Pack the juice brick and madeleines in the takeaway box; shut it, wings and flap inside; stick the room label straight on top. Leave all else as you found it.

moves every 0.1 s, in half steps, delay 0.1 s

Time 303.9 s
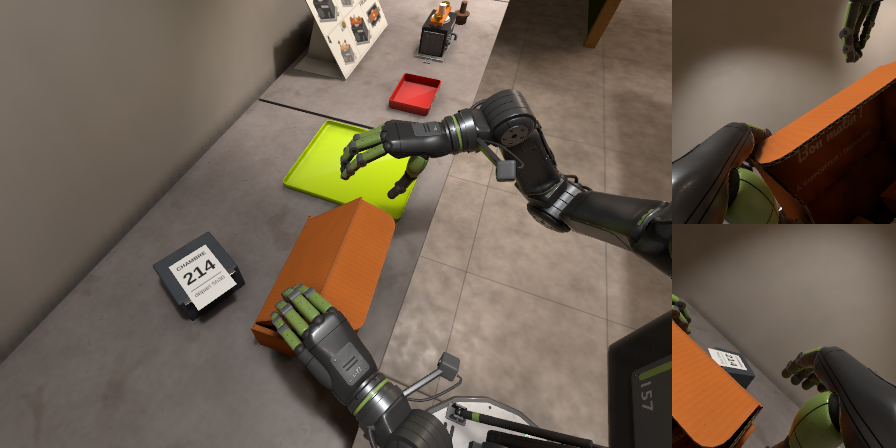C552 R511607351453588497412453503082t515498625i521595625m504595626r487596622l472595607e601633367 L486626303446557561538582457069t515496625i521411625m504412625r488416622l472415609e537660201

R462494422498516439500e352412507 Li501500500
R462496420499516441500e368398499 Li501500500
R466500425500516445500e394392494
R474516443501512460500e430424488
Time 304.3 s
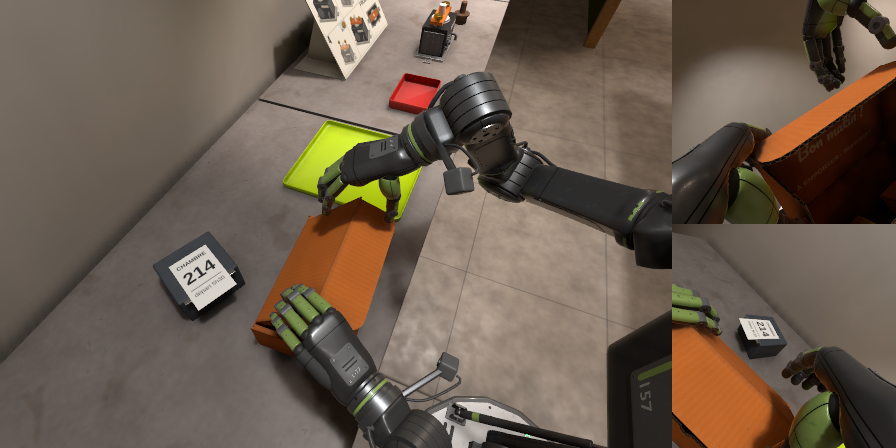C552 R505607334496600499401496515082t515498625i521595625m504595626r487596622l472595607e573613367 L485626303446557561538582457070t515496625i521410625m504412625r488416622l472415609e537660201

R483532464502506474500e470464493
R492542482500502487500e499488504
R498542494e517500511
R502528499e519502512
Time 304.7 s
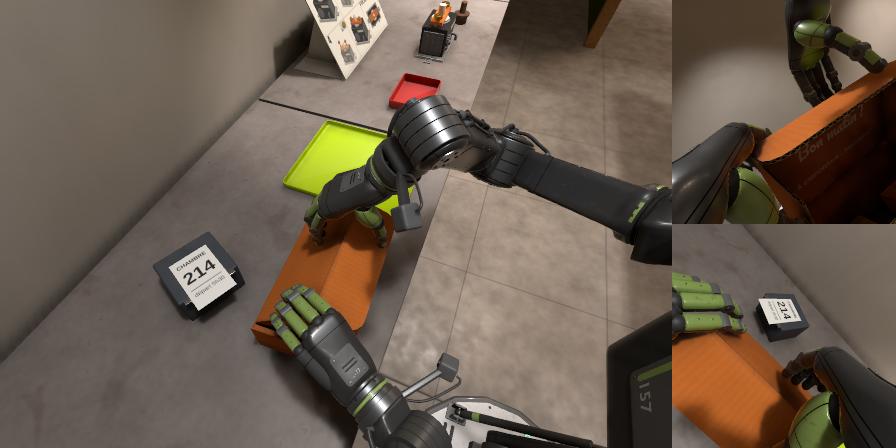C552 R502616330508600499402508519082t515498625i521595625m504595626r487596622l472595607e571608367 L485626303446558561538582457070t515496625i521410625m504412625r488416622l472415609e537661201

R502510499
hold
hold
R499500498501500508500t501499500m500497500r500497500l500497501 L495478485
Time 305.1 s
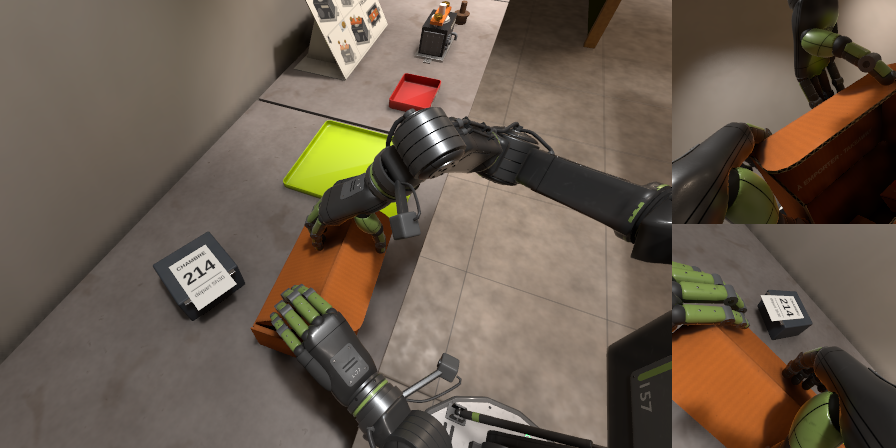C552 R502617330508600499402508518082t515498624i521595625m504595626r487596622l472595607e572608368 L485626303446557561538582457070t515496625i521410625m504412625r488416622l472415609e537661201

R499502496502498518500m500488500r500488500l500489502 L490458470t501494500i500503500m500501500
R499504498505498520500r500488500l500488502 L481444456500502500500t501486499i500507500m500503499
R501504497503500516500r500488500l500488500 L467444452502506499500t501479498i499510500m500505499e434460451
R501504497502500512500t500510501i500496500m500502499r500502500l500505500 L459466472503510501500t501479497i499512499m500508499r500504500l500503500
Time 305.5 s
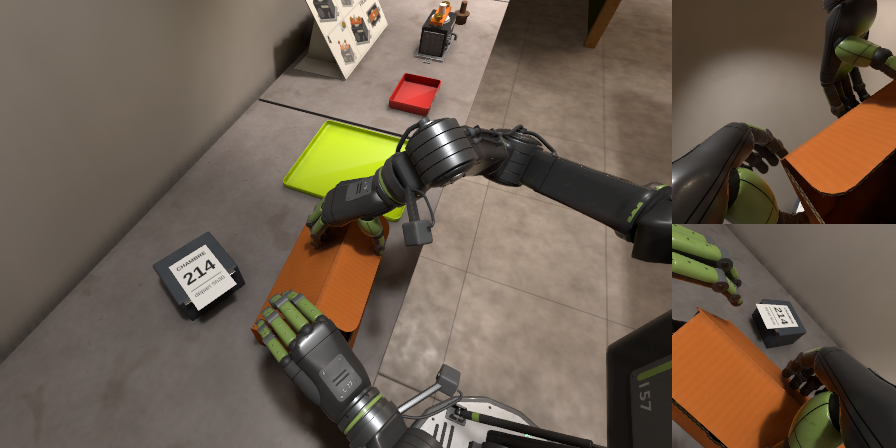C552 R501618330495600501402495518080t515496624i521595625m504586626r487583622l473582609e576611369 L481616295447557563537582457052t516483624i521417625m504415625r488416622l472415609e527655194

L474490492t501482497i500513499m500510500r500508500l500508500
R502500499t500511501i500495501m500502500r500504500l500506500 Lt499501501i501505500m500505501r500506500l500508500
Rt501506500m500498500l500499500 Lt499504502i501509501m500511501r500512500l500514500
R502498499t501504500i500496500r500499500 L502498499t499504502i500503501m500511501r500511500l500507500
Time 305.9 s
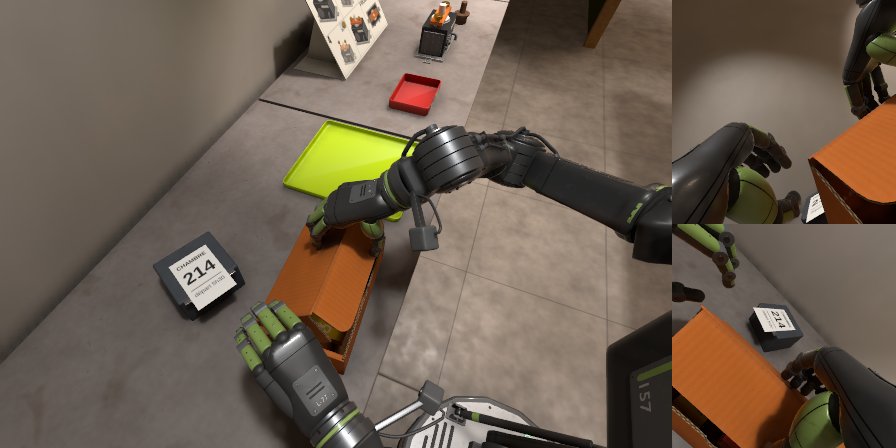C552 R501618330493600502402492518072t515504625i521592626m504589625r487586622l473588610e577611370 L477615294449557565535583456032t515474624i521428625m504425625r488425622l472425609e523652191

Rm500497500 Li500504500m500505500r500505500l500506500
Rt500503500i500495500m500496500r500498500l500499500 Lt500498501i500503500m500504500r500504500l500503500
Rt500504500r500498500l500498500 Lt500496499i500504499m500502499
Rt500505500m500496500r500498500 L496498501500502500500t500498500i500502500m500503500
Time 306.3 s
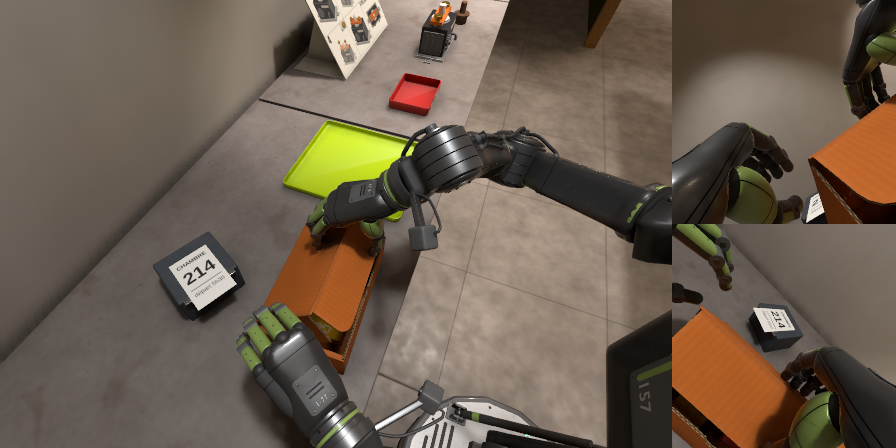C552 R501618330493600502402492518070t515504625i521590626m504588625r487585622l472586610e577611370 L477615294449556565536583456024t515472624i521434625m504433625r488433622l473432609e523652192

R502504499501500508500i500495500 L449508518503514501500
R503510501501500516500r500498500l500499500 L392520537507530502500
R501512502502500518500t500505500i500495500m500496500 L374524539511532502500
R501508502503500516500t500505500m500496500r500498500l500498500 L392522531511528502500
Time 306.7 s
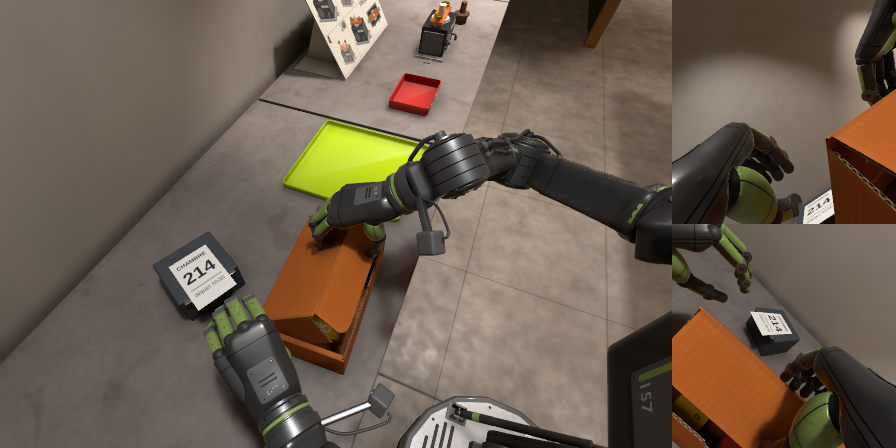C552 R501620330483599503403483517065t515506625i521587625m504585625r487583622l472585610e581614371 L459619302460553575527585454022t515472624i521434625m504435626r488434622l473432609e510640188

R501506502503502514500t500506500i500496500m500496500r500498500l500498500 L426526525507522502500
R503504501503502514500t500506500i500496500r500497500l500497500 L457528521504514501500
R503504501502500512500t500506500i500496500m500496500r500497500l500497500 L482520515504508501500
R501504502502500512500t500506500i500496500m500496500r500497500l500497500 L496506506
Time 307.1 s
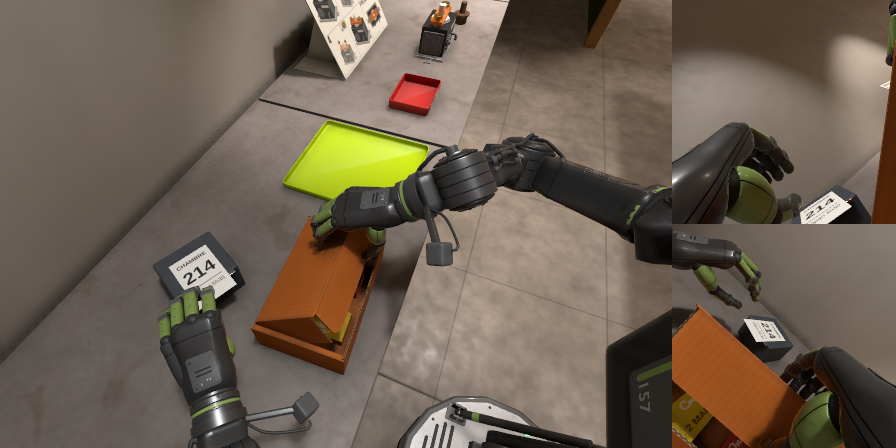C552 R500621331474596505405473517059t514509625i521585625m504582625r487580622l472581610e585617371 L448624307469549581521587455022t515472624i521434625m504435626r488434622l472432609e500626189

R500504500502500512500i500495500m500496500r500497500
R500504500501500508500t501506500i500495500m500496500r500497500l500498500 L502498499
R500502500499500504500
R502502499501500502500t501506500i500496500m500496500r500498500l500498500
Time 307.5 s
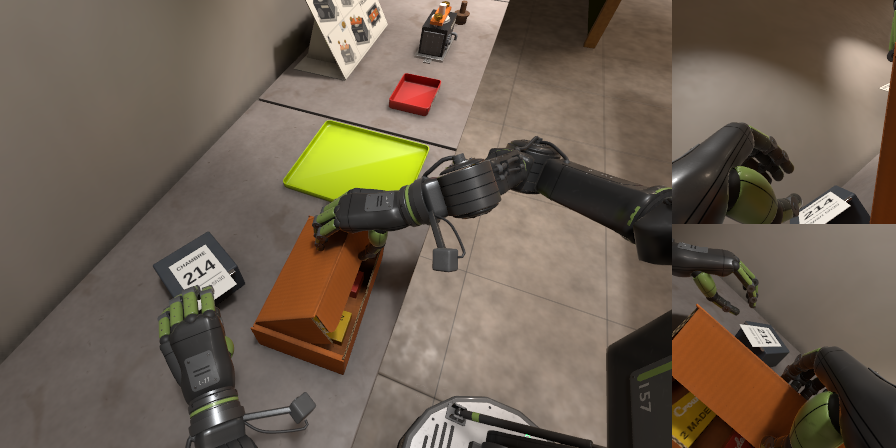C552 R500621331468595505407467517054t514511625i521582626m504580625r487576622l472579610e588618372 L448624307469549582521587456022t515472624i521434625m504435626r488434622l472432609e499625189

L502498499
hold
hold
R502502499501500502500 L499512504
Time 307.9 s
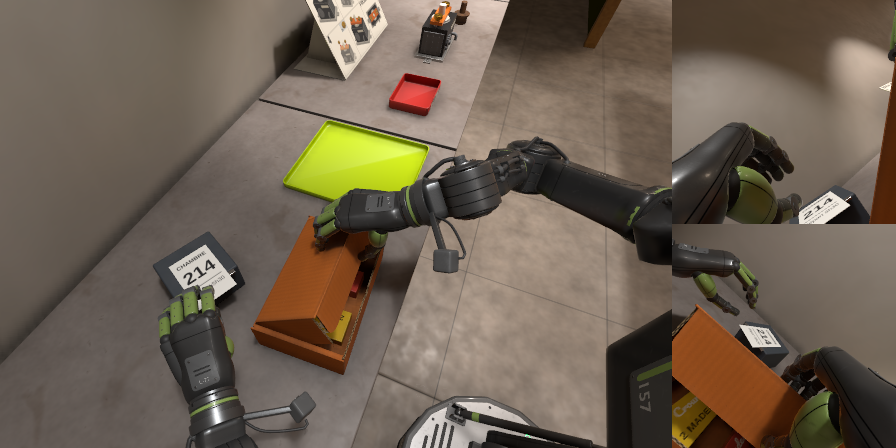C552 R500621331468594506407467517054t514512625i521582626m504579626r487576622l472577610e588618372 L448624307469549582521587455022t515472624i521434625m504435626r488434622l472432609e500626189

R504504499502500506500 L497534510
R508510497503500509500 L493554515500502500500
R511514496504502511500 L490566520
R513518495505502515500 L488554527
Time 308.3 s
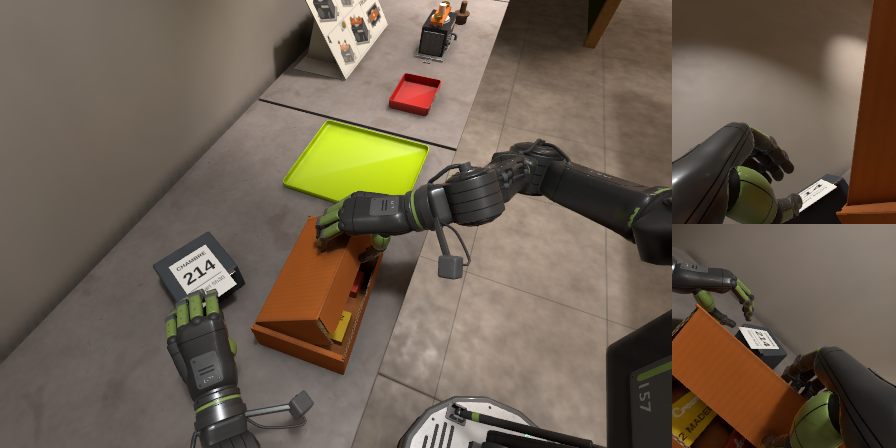C552 R501623330462592508409461516053t514512625i521581626m504579626r487576622l472577610e591621372 L446635311470549582520587455022t515472624i521434625m504435626r488434622l472432609e500628195

R515524495507500519500t502505499m500496499r500499500l500499500 L488536534
R515528495508500523500 L489514536
R515530495508500525500 L488504534498500501500
R513528495508500523500t501505500i499497500 L491500524
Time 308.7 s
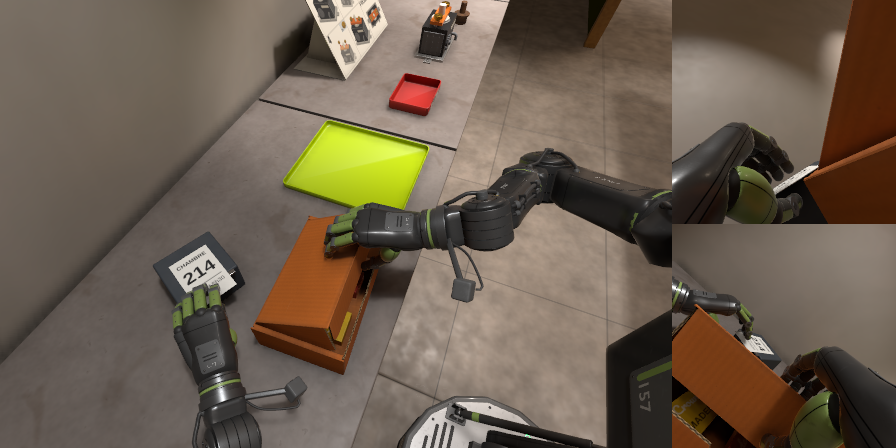C552 R503628330447584513417446513052t515513624i521581626m504578625r487575622l472577610e601627371 L444641318470549582520587455022t515472624i521434625m504435626r488434622l473432609e499628204

R509524497506500517500r500498500
R508514497504500511500
R504506499r500499500
hold
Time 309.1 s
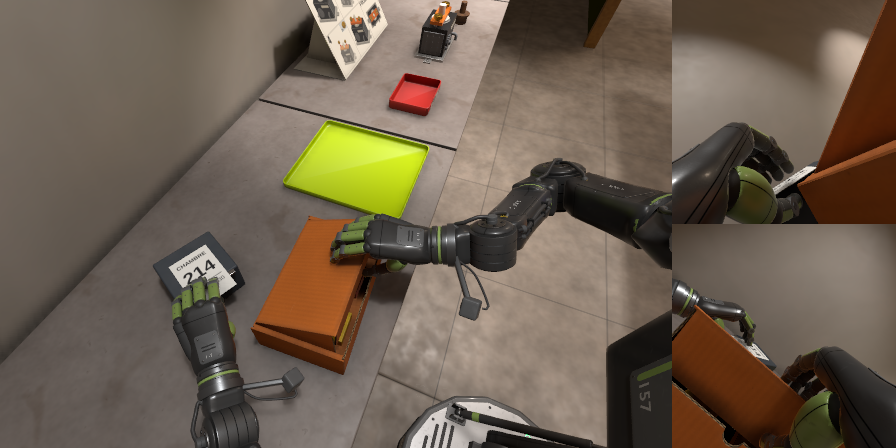C552 R504631329440578516422438511051t515513624i520581626m504578625r487575622l472577610e607630370 L443641320470549582520587455022t515472624i521434625m504435626r488434622l472432609e499627206

hold
R506498498496500489500t500503500i500498500m500498500 Lt500496500i500505500m500506500r500506500l500505500
R510496499492500475500t500501500i500499500m500499500r500499500
R515492499488502464500t500498500i500502500m500501500r500502500l500502500 Lt500496500i500505500m500506500r500506500l500505500
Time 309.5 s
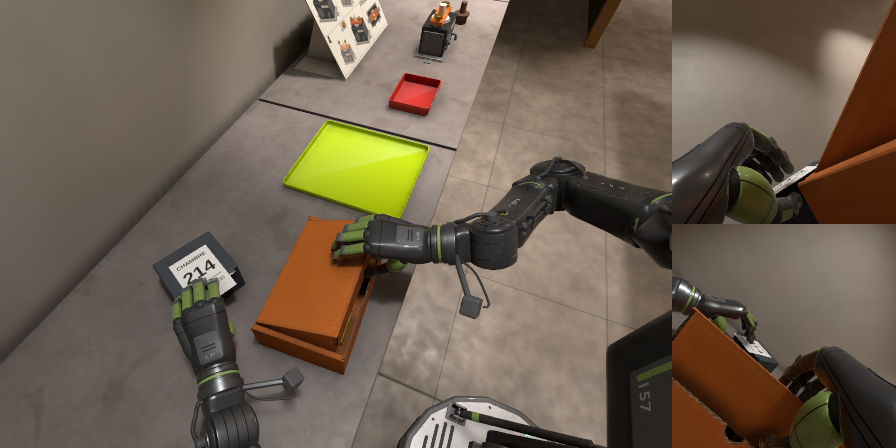C552 R505631329447584513417445513053t516513624i520581626m504579626r487575622l472577610e604628371 L443641320470549582520587455015t515469624i521438626m504439626r488439622l472436609e499627206

R518494498485502457500t500496500i500504500m500503500r500504500l500504500e454460514 Lt500496500i500505500m500506500r500506500l500504500
R518502496487500456500t500495500i500505500m500503500r500505500l500505500 Lt500496500i500505500m500506500r500506500l500504500
R515512495491498461500i500503500l500504500 Lt500496500i500506500m500506500r500506500l500504500
R513522494495500472500m500499499 Lt500495500i500506500m500501499r500505499l500504500
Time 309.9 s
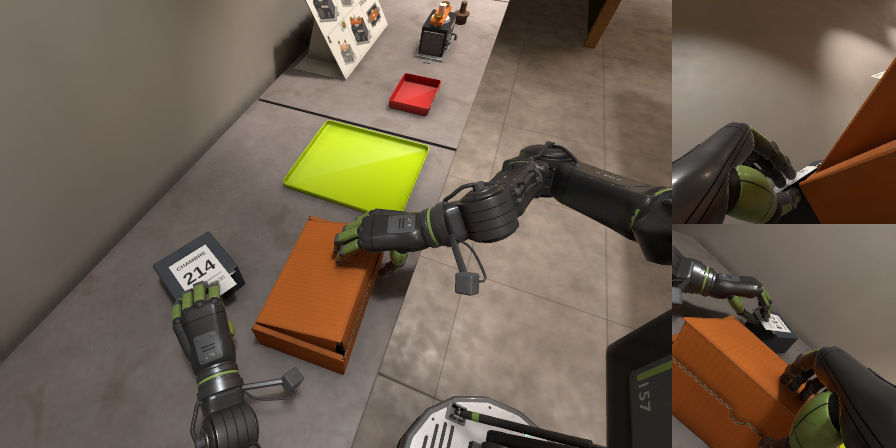C552 R509632328475597505405474517064t516508624i521587626m504587626r487580622l472582610e595621373 L443640320470549582520587455005t515464624i521444626m504445626r488446622l472441609e499627206

R509528495497500486500m500497499 Lt500495500i500506500l500504500
R507532495i500498500m500496499 Lt500498500i500502500m500502499r500501499l500505500
R508532497501500502500m500496500 Lt500492497i499505498m500505499r500502499l500507500
R504520499m500495500 Lt501484494i499509496m500507498
